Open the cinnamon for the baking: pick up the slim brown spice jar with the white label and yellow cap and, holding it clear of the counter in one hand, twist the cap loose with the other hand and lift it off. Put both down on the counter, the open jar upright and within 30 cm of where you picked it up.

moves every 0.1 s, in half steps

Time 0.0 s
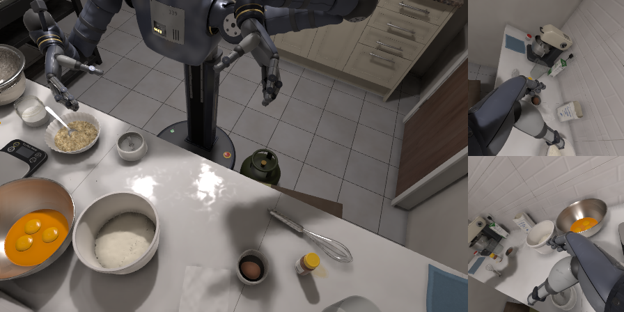C557 R413642393587540473465513407096t515488623i521606624m504606625r487607622l472604602e365686475 L514598360454538420412474539096t515512623i521394624m504394625r487393622l472396602e587588430

Lt500499500i500501500m500501500r500501500l500501500
L504502496502500500500t500496501i500505501m500505500r500505500l500503502
R500500500504502500500 L513506491506498501500i500506501
R502498498506504501500 L526512485510496501500t500492501i500507501m500505500r500505500
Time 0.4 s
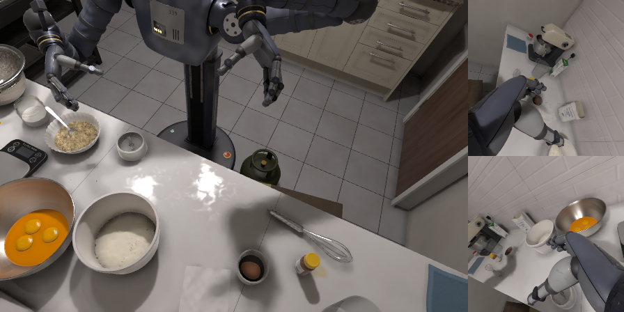C557 R413643393587541472464514408096t515488623i521606624m504606625r487607622l472604602e365686475 L516599358454541421411472537094t515509624i521400625m504398625r488398622l472398604e587589430

R502498498508504501500 L539520478516492504500m500505500r500505500l500502501
R502498498510504499500 L554532470520488504500t500498500i500501500m500501500r500505500l500504502
R502498496514508500500 L565544461522486503500t500492501i500504500m500503500
R502496496518510500500 L569554458522484503500t500499500i500499500m500501500l500501500e513548493
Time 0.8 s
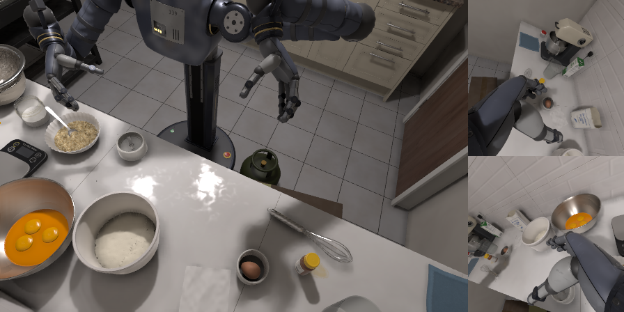C557 R413642393586543472460522411096t515488623i521606624m504606625r487607622l472604602e363684472 L528607351459551424410465525083t515501625i521405626m504402625r488403622l472402606e590600426

R504496496520510500500 L569562460518480502500t500492501i500503501m500503500l500501501e511520513
R502496496522512499500 L567566464514476500500t500503499i500499500e510504519
R502496498522514499500 L563570465510476499500m500501500
R502496498522514501500 L559576465508476497500
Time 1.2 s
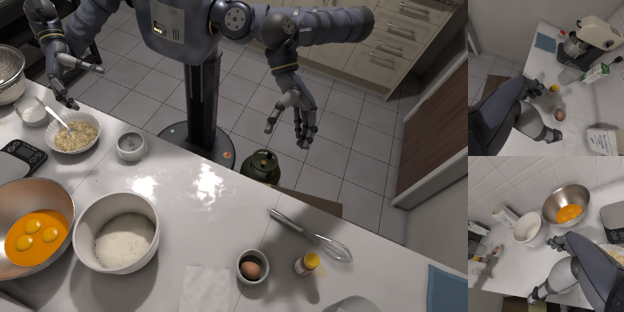C557 R414641392584547471452536420096t515488623i521606624m504606625r487607622l472604602e362678465 L542622343471558424407463507083t515502624i521404626m504404625r488403622l472403606e592603429

R503494494522512501500e475456471 L554578466504476496500t500502500
R505496493524512501500e467446476 L550582466503476494500
R503496494524514499500e468446478 L546584467501476492500
R502494496522516499500e474448479 L540588466497474490500
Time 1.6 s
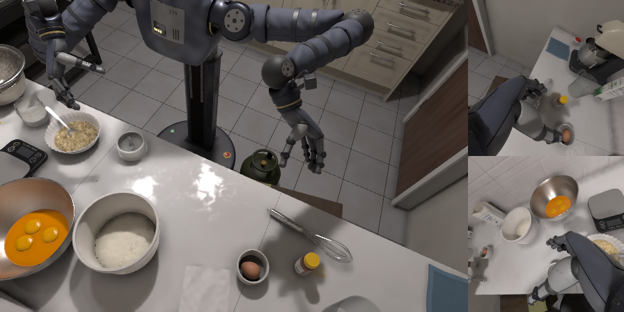C557 R414641391581551471445550433096t515488623i521606624m504606625r487607622l472604602e356668459 L553640336488560421406468490084t515503624i521404626m504404625r488403622l472403606e592604426

R504494496522514501500e477446477 L534590466495474489500
R505496495522514501500e480446478 L530592463495474487500
R505496493522516499500e482450480 L527592461494474485500
R505494493520516498500e486446478 L519592458494474481500
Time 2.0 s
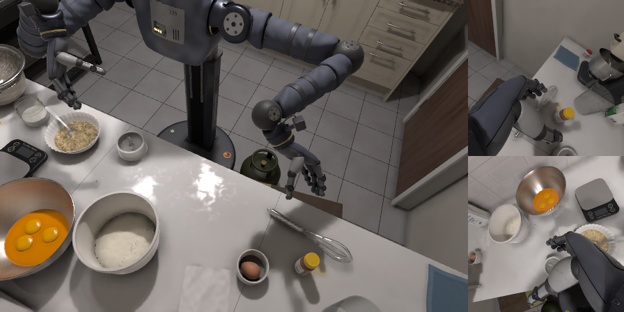C557 R415640390578556471438560449096t515488623i521606624m504606625r487607622l472604602e352657454 L561659327509557418407477473084t515503624i521404626m504404625r488403622l472403606e589619415

R505494495520514500500e488446479 L513592455494474479500e459636441
R505494495520514500500e492450479 L505584454496474479500e446618443
R505494495518514500500e496456483 L497570453498476482500e440582443
R505494495516512500500e498460486 L491560453500478482500e439542438
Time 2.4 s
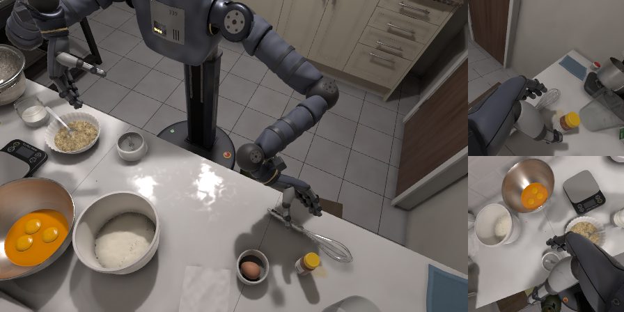C557 R417639388575560471433566464096t515488623i521606624m504606625r487607622l472604602e350646450 L563677317532553422411489456084t515503624i521404626m504404625r488403622l472403606e579643402

R503496494516512500500e497460488 L488550450500480482500e435518434
R503496494514512500500e495458489 L484540448502482484500e431512436
R505496495512510499500e497464492 L485530458503486488500e441510451
R502496496510508499500 L487516472503492494500e459506469
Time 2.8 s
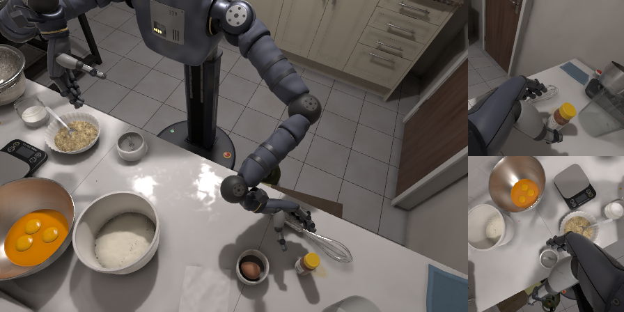C557 R417638387572563471431569477096t515488623i521606624m504606625r487607622l472604602e349638447 L560685308547550427416499446084t515503624i521404626m504404625r488403622l472403606e565646389

Re500484496 L493506487502496498500
R502498502502502500500
hold
hold
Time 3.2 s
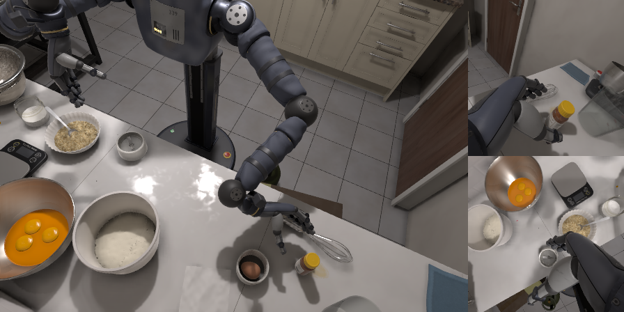C557 R417638387572563471431569479096t515488623i521606624m504606625r487607622l472604602e349636447 L560685307548550428417500445084t515503624i521404626m504404625r488403622l472403606e562647387

L507506493500498500500t500497500i500502500m500503500r500503500
L514512484t500495500i500504500m500505500r500505500l501502501e489496491
L521520474500496500500m500505500r500505500e482492484
L526526469500494500500t500496500i500504500m500505500r500505500e474496481
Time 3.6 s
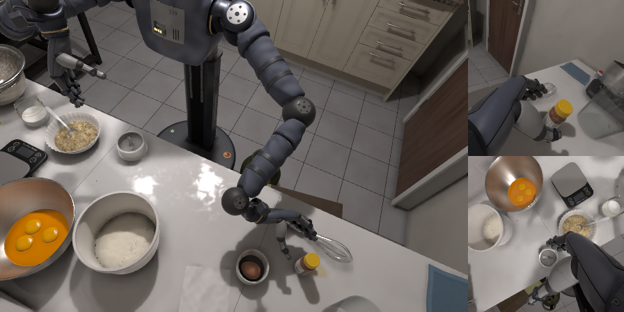C557 R417638387572563471431569479096t515488623i521606624m504606625r487607622l472604602e349636447 L563688303550550429418500443075t515498625i521408626m504408625r488408622l473404607e560646386

L528534467500492500500t500496500i500504500m500505500r500505500l500504502e466500478
L526542467500494500500t500496500m500505500r500505500e462500477
L521542472t500496500i500504500m500505500r500505500l500504502e464502480
L514540482t500496500i500504500m500505500r500505500l500503501e471504487
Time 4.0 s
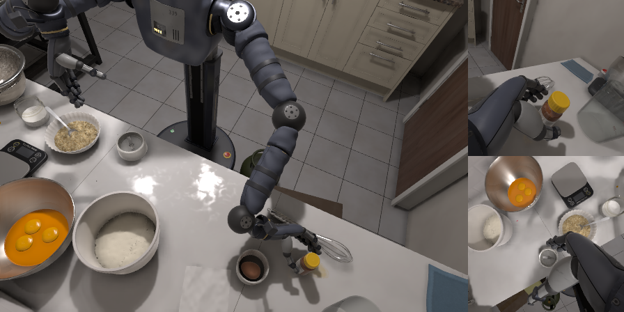C557 R417638387572563471431569479096t515488623i521606624m504606625r487607622l472604602e349636447 L569697296552550431420500440065t515494625i521412626m504415625r488414621l472409608e552646381

L509532489t500496500i500504500m500505500r500505500l500504501e477506489
L505524495t500496500i500504500m500505500r500505500l500504500e481506490
L504512498500498500500t500496500i500504500m500505500r500505500l500502500
Lt500496500i500504500m500505500r500505500l499499499
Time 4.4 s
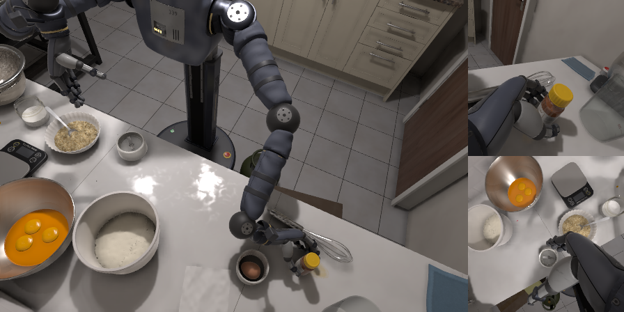C557 R417638387572563471431569479096t515488623i521606624m504606625r487607622l472604602e349636447 L570701295553550431420500439056t515490625i521417626m504420625r488420622l474417611e548647379

L500500500t500496500i500505500m500505500r500505500
Lt500496500i500504500m500505500r500505500l499497498
Lt500496500i500505500m500505500r500505500l499497498
Lt500496500i500505500m500505500r500505500l499492498
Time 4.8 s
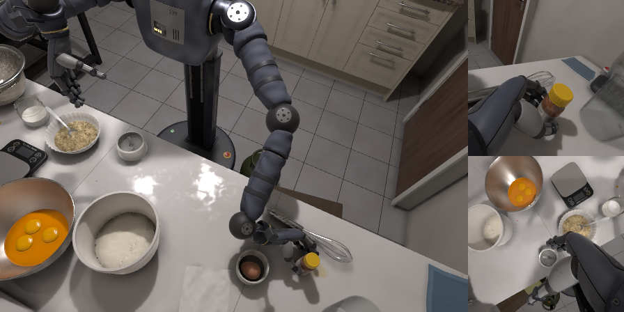C557 R417638387572563471431569479096t515488623i521606624m504606625r487607622l472604602e349636447 L570701295553550431421500439045t515484625i521423626m504427625r488426622l473418611e548647379

Lt500496500i500506500m500505500r500505500
Lt500495500i500506500m500505500r500505500
Lt499500500i500506500m499500500r500505500
Li500506500m500499500r500505500
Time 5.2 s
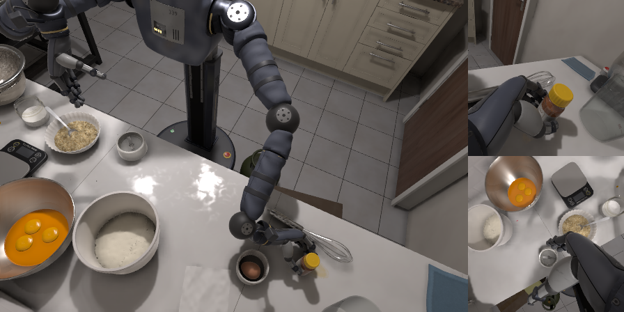C557 R417638387572563471431569479096t515488623i521606624m504606625r487607622l472604602e349636447 L570701295553550431421500439039t515483625i521429626m504429626r488432622l472410609e548647379

Li500504500r500505500
Lt501482497i500508498m500506498r500503500
Lt503465491i500514496m500510497r500503499l500501500
Lt505454483i499520493m500513496r500506498l500502501
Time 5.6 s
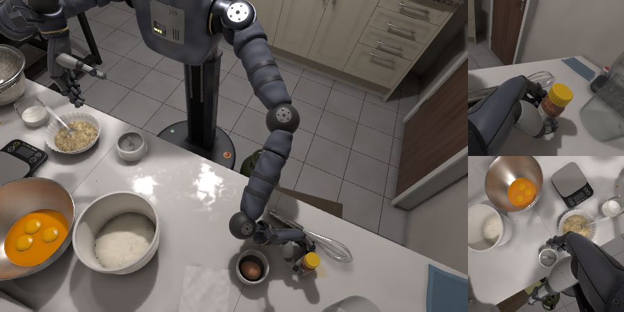C557 R417638387572563471431569479096t515488623i521606624m504606625r487607622l472604602e349636447 L570701295553550431421500439036t516481624i521431626m504430625r488434622l472411609e548647379

Rt500504501i500496501m500496500r500496500l500497502 L500498500t504457484i499522492
R502498500504504500500t500512501i500488501m500488500r500488500l500491505 L500486502500502502500t503458484i499524492m501513496l500502501
R502498498510508499500t500506501i500494501m500499500r500494500l500496502e503478492 L500470504i500525491m501514495
R504498496514514500500t500512502i500494501m500496500r500494500l501495502e501462492 L501446510497506506500l501501500
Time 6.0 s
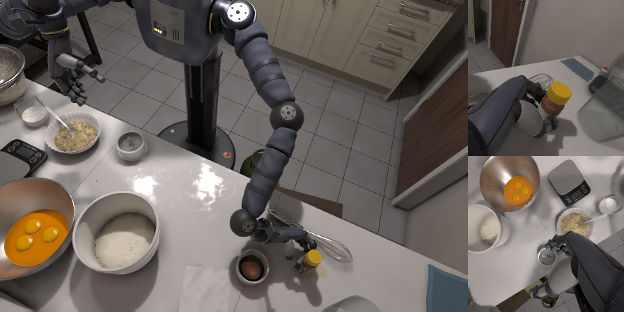C557 R418638387571564472431570484085t515497624i521596626m504599625r488598622l472598606e350634446 L570699295552550431420500440035t517480624i521430626m504430625r487435622l472412610e550646380

R505496495518518500500t500502500i500498500m500497500r500497500e503456488 L500428518497512510500l500499500
R506496497522520499500t500502500m500495500l500500501e506452485 L495414530498518514500e586442542
R506496497524524499500t500499499m500496500l500499501e510450487 L487410539500526518500e588440553
R505494495522524499500t500512501i500495501m500496500e512450485 L481418542500530520500e584446560
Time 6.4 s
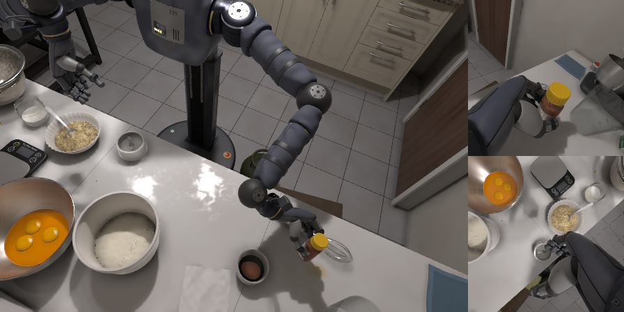C557 R419637385567569471430571509079t515500625i521594626m504595625r488595622l472597606e351624443 L567680302534555423412489454035t517480625i521431625m504431625r487436622l472413610e567634388

R505496495522524501500t500500499i500500499m500498500e514454487 L475430541500534518500t501458484i499524492m501513496r501506498
R505496493522526501500t500508500i500496500m500498500e516454488 L467442538503536512500
R507496491524526499500t500494499i500503499m500501500e520456484 L464450536503536510500
R507496489522524499500e522456484 L460458536501536508500
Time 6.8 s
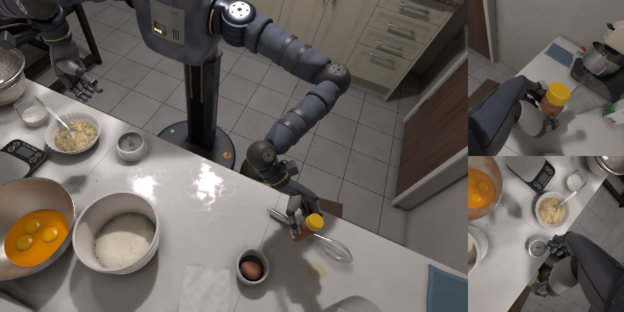C557 R420637383562573472435568534074t515504625i521592625m504594625r488595622l472596607e355614440 L559668310508558419405481477035t517480625i522431626m504430625r487435622l472412610e580627401

R507496489520524498500m500501500e521456488 L456464533501538506500
R509494489520526498500t500497500e523458489 L452470531502538502500
R509494489520528500500e526462487 L453472527502538502500
R509496489520528500500e528462487 L451476524500538500500
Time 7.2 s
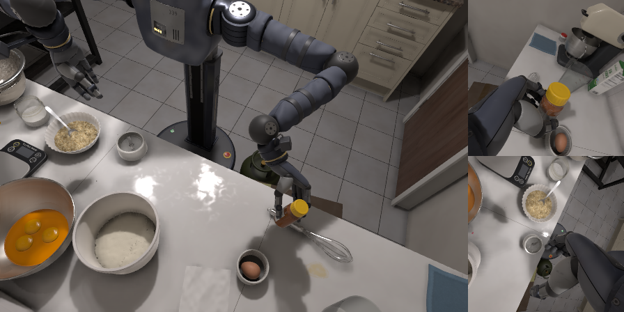C557 R422636381556578472444561556079t515499625i521594625m504594625r488595622l472596607e360605438 L548662316484558421402479504035t517480625i522431626m504430625r487435622l472412610e587624410

R510498487520526498500e527464489 L449482524500538498500
R510498485520526498500e529466489 L445484524500538498500t500458484
R512498485518528500500e532468488 L445486522498538498500
R512498485518530500500e532474488 L445488522498536498500
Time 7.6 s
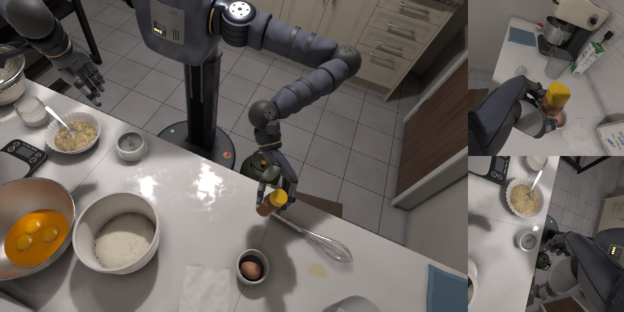C557 R424636378551582472458552575079t515499625i521594625m504594625r488595622l472596607e366597435 L536659321463558428407481532035t516480625i522431626m504430625r487435622l472412610e590623415

R512498487518528500500e530486485 L441490521498536498500
R512500485516528500500e528496483 L439490519496538498500
R512502485516528500500 L437492519494538497500
R510502485516530498500 L437496519495538495500
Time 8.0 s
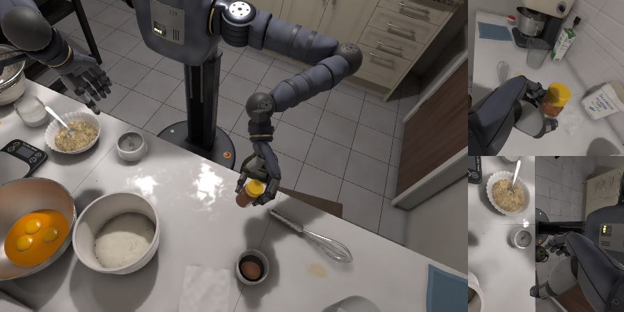C557 R426636374545585473476541588079t515499625i521594625m504594625r488595622l472596607e373596431 L522657326446558439419484556035t516480625i522431626m504430625r487435622l472412610e591623418

R510502485516530498500 L435498519495536495500
R512504485516530500500 L433498518494536497500
R512504485514530500500 L429500520492538497500
R512504487514530500500 L429502520492538497500
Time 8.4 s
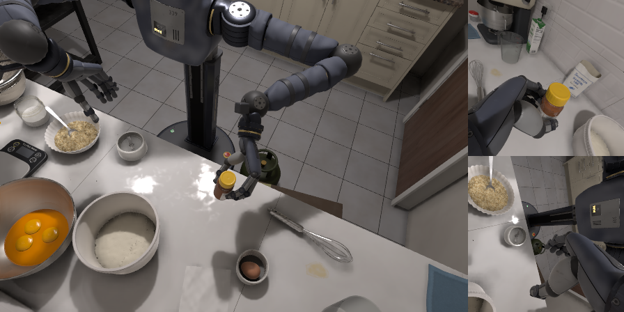C557 R429637371539588473497530595079t515499625i521594625m504594625r488595622l472596607e378597428 L507657330433557453437490577035t516480625i522431626m504430625r487435622l472412610e590623416

R510506487514530500500 L427502520492536497500
R510506487514530500500 L423504521490536497500
R509504489512532499500 L419506521488536497500
R509504489512532501500 L417508522488536497500
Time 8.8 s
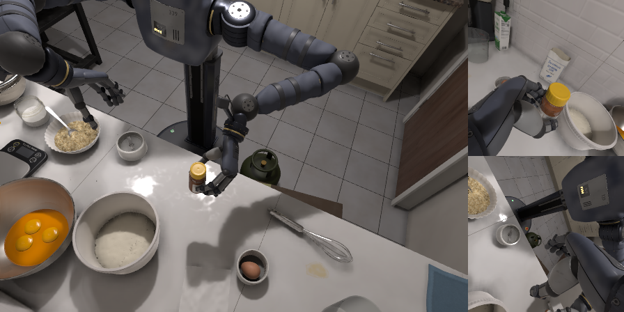C557 R431638368533591474520520596079t515499625i521594625m504594625r488595622l472596607e381599426 L489658335424556468460498591035t516480625i522431626m504430625r487435622l472412610e587624411

R507506491512532501500 L414508526488534497500
R507506491512532499500 L410512528486534496500
R507504491510530499500 L408514529486532496500
R507504493508526501500 L416512528488528497500
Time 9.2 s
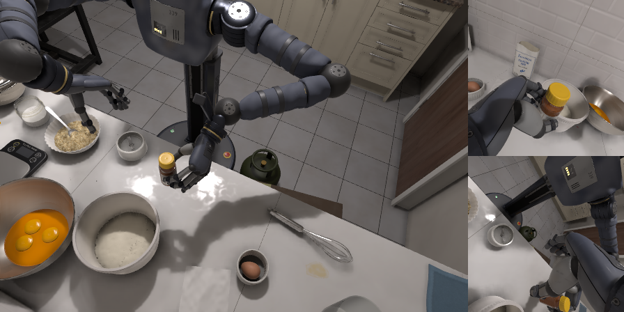C557 R432639366528593475539513591079t515499625i521594625m504594625r488595622l472596607e383600425 L472661341419556480481506598035t516480625i522431626m504430625r487435622l472412610e581628402

R505504495506524501500 L428510526490522497500e466532464
R504502496506522499500 L434510527490518497500e467556472
R504502496508522499500 L432514530490516497500e458584477
R504502496508526501500 L426516534490516497500e450610484
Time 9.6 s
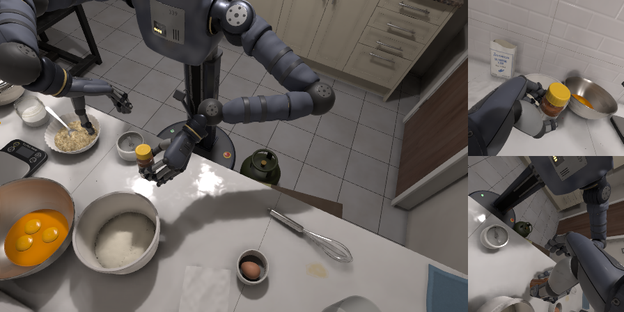C557 R433640365523595476556507583079t515499625i521594625m504594625r488595622l472596607e382601425 L455664348418557489497515599035t516481625i522431626m504430625r487435622l472412610e573640395

R505502495506528501500 L428514534490514497500e440622495
R505502495506530501500 L436514533491510495500e432630512
R504502496508530501500 L451510526493506495500e433620524
R502502496506530501500 L470506519494502497500e444594528
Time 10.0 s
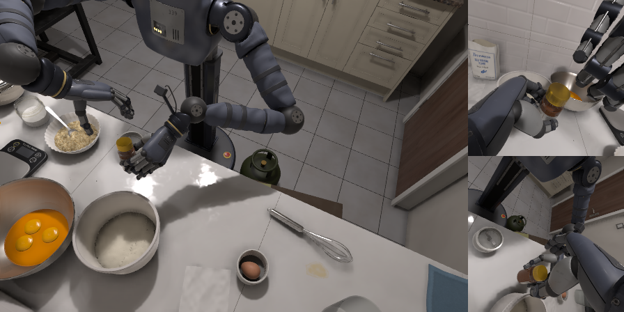C557 R434641364516596477573504568079t515499625i521594625m504594625r488595622l472596607e380601426 L442667354420559492505520598035t516481625i522431626m504430625r487435622l472412610e559666397

R504502496504524500500 L480502514e452574529
R504500498504518500500 L482502512496502498500e450572534
R502500498502512500500 L487502509e456558533
Le478528518
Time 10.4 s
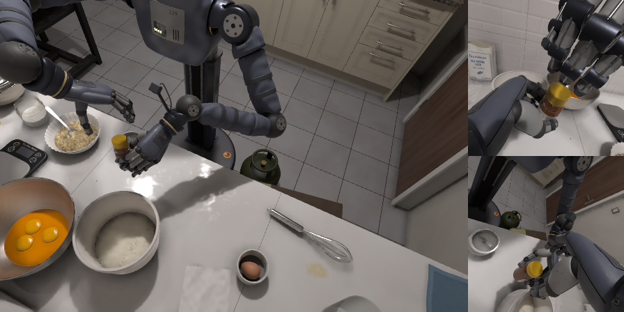C557 R434641363513597477581503559079t515499625i521594625m504594625r488595622l472596607e378600427 L439668356421560491506522597035t516481625i522431625m504430625r487435622l472412610e549681403

hold
hold
hold
R506508499500516498500t500504500i500494500m500495500r500495500l500496502
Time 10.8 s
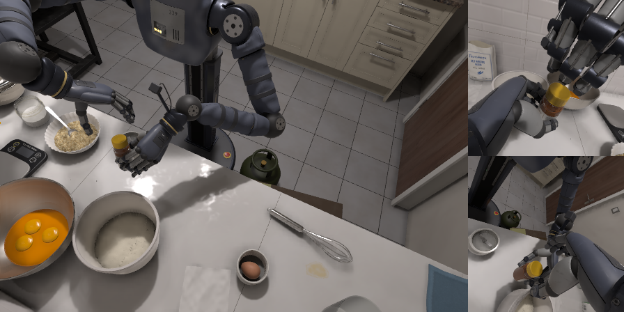C557 R434641363513596477581503558079t515499625i521594625m504594625r488595622l472596607e378600427 L439668356421560491506522597035t516481625i522431625m504430625r487435622l472412610e549682404

R512516497500534496500
R516524498499554494500t500504500i500494500m500495500r500495500l500496502
R517528496497568492500t500504500i500494500m500495500r500495500l500496501
R517530496497572490500t500504500i500494500m500495500r500495500l500494501
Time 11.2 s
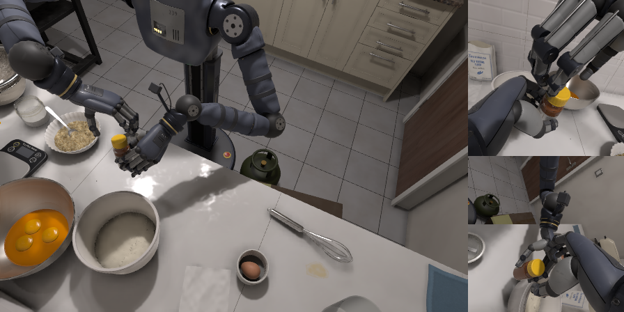C557 R438647362507596472598499519067t515505625i521586625m504587625r488588622l473588610e370599432 L439668356421560491506522597035t516481625i522431625m504430625r487435622l472412610e549682404

R515528496497568490500t500504500i500494500m500495500r500495500l500496500
R510524497499556492500t500504500i500495500m500495500r500495500l500500499
R504520496499540494500t500504500i500495500m500495500r500495500
R500518496498522498500t500504500i500495500m500495500r500495500l499503498
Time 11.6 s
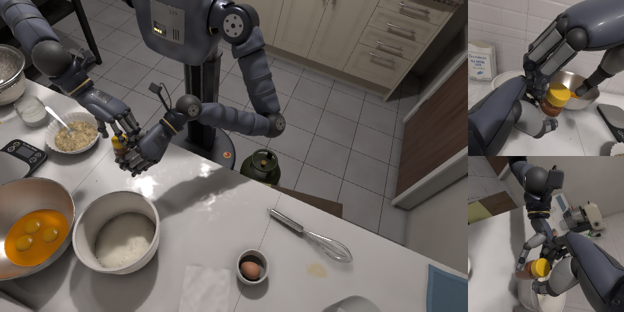C557 R439652361501595470598494483056t515509625i521579625m504581625r488582622l474583611e366593437 L439668356420560491506522597035t516481625i522431625m504430625r487435622l472412610e549682404

R500516496t500504500i500495500m500495500r500495500l499503498
R500510498t500504500i500495500m500495500r500495500l499503498 Lt500458484i497524492r502507497
Rt500504500i500495500m500495500r500495500l499508498
Rt500505500i500495500m500495500r500495500
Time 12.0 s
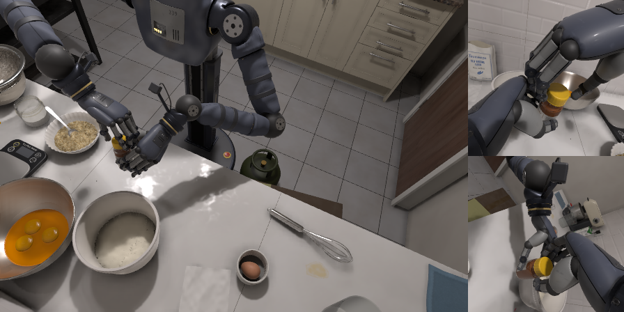C557 R439654360500595470598494481045t515514625i521573625m504575625r488576622l473586610e366593437 L439668356421560491506522597035t515481625i519431626m504430625r489435621l472412610e549682404

Rt500505500i500496500m500495500r500495500 Li500524492m501514495r501506498
Rt500505500i500495500m500495500r500495500
Rt500505500i500496500m500495500r500495500
Rt500505500i500495500m500495500r500495500
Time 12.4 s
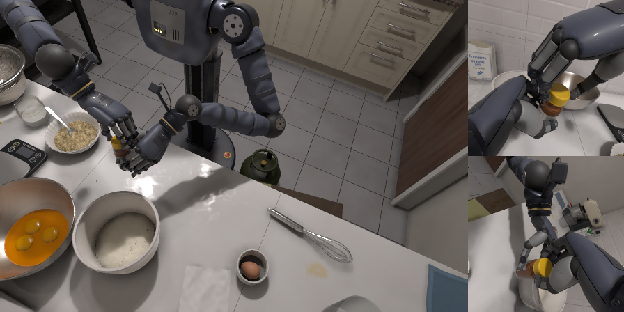C557 R439654360500595470598494482034t515519625i521568625m504569626r488569622l473590609e366593437 L439668356421560491506522597035t515481625i519431626m504430625r489435621l472412610e549682404

Rt499500500i500501500m500495500r500495500
Rt500508499i500496499m500498499r500494500 Lr500505498
Rt502525493i500488496m500494497r500496500l500499500
Rt504539486i499480494m500491496l500498501
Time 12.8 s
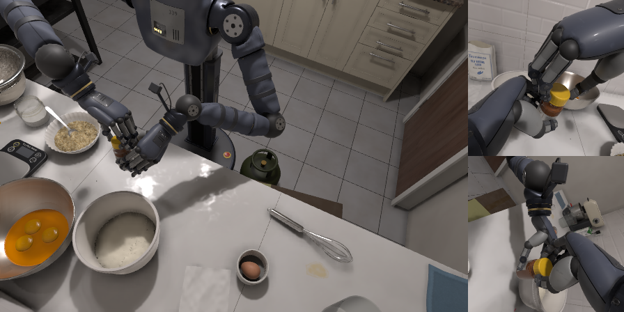C557 R439654360500595470598494482031t515522624i521567625m504569625r488563622l473589609e366593437 L439668356421560491506522597035t515480624i519431626m504430625r488435621l472412610e549682404

Rt504540484i499479492m500488495
Rt504539484i499477492m501486495r500498500l500498501
R496500502501500494500i499475492m501485495
R492500501499496488500l500499500
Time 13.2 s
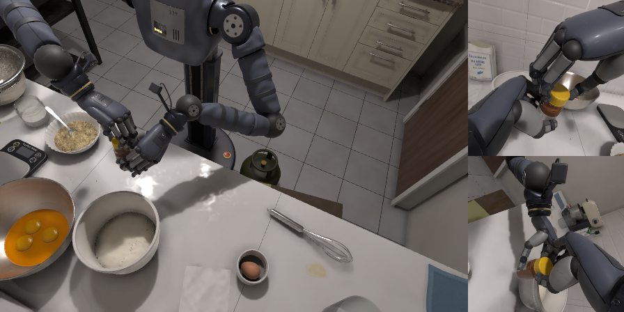C557 R439654361503595470598491482030t516524624i521568626m504570626r488562622l472587610e365594437 L440668356420560491506522597035t515480624i519431626m504430625r488435621l472412610e549682404

R492500501497486492500i499475491m500484494l500501500
R492500501496472498500 L498500500500502500500
R496500500495452507500 L500500500500506500500
R498500500492434513500t501537485 L502500498500508498500i501524492r500504499
